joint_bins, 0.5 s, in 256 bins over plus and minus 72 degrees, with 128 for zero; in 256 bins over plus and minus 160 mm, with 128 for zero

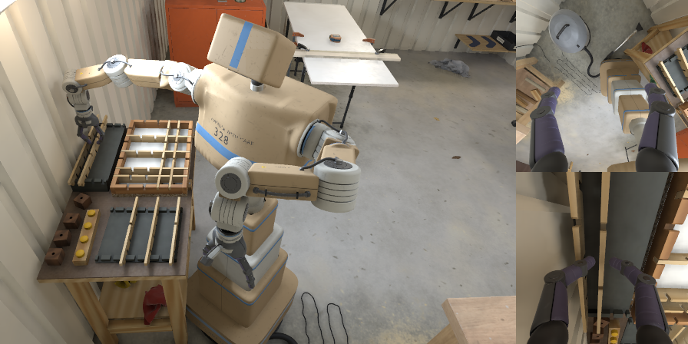R joints 36 79 -58 36 -70 12 -84, 176 -733 99, 0 0 -100, -64 77 0, 20, tips 0 -19 146, 0 18 147. L joints 118 24 -106 95 -83 25 -111, 403 211 336, 0 0 -100, 0 -100 0, 126, tips 0 75 146, 0 -74 147. Torso joints 627. Base. Camera 779 495 1137, -62 -37 -69, -58 81 8

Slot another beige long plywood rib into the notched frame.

130 123 124 120 130 130 125 6 128 134 128 128 123 128 128 128 128 128 128 128 128 255 128 128 128 128 128 128 128 128 128 128
